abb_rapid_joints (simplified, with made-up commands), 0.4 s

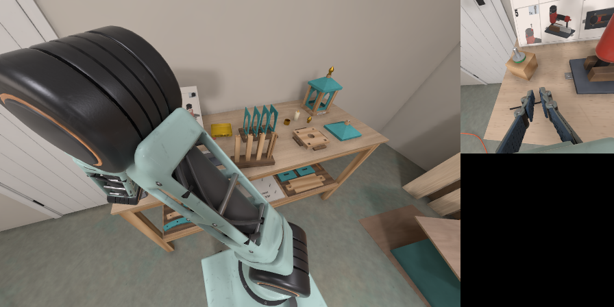R joints -58 29 -8 124 -112 25 -34, 467 356 57, 69 16 -71, 24 -97 0, 16. Torso joints 279. Base. Camera -3 112 616, 66 -20 -72, -30 -96 0
MoveAbsJ [-58.2,29.4,-7.6,123.8,-112.2,24.8,-34.4], v10, fine, tool0;
g_MoveTo 16.2;
Set_torso [278.9];
Set_base [0.0,0.0,0.0];

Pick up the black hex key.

MoveAbsJ [-55.3,34.8,-6.3,120.6,-117.5,25.7,-29.3], v100, fine, tool0;
g_MoveTo 16.4;
Set_base [0.0,0.1,0.0];
